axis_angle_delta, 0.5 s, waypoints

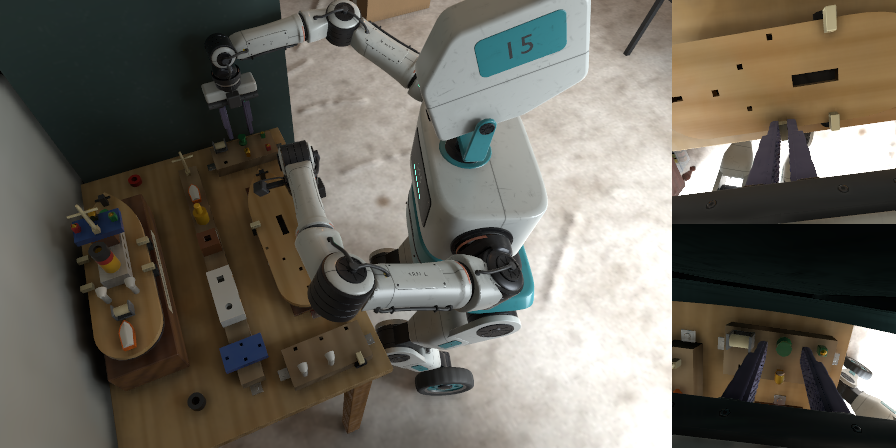R 579 -319 82, 0 0 -100, -94 -35 0, 46. L 383 9 84, -7 -2 -100, 35 -94 0, 11. Base. Camera 346 599 1011, -2 -54 -84, -100 4 0

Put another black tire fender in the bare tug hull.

right position: 0.0 0.0 0.0
left position: 0.0 0.0 -0.4; rotation: 0.24 -0.95 0.21 0.5; gripper: 0.0
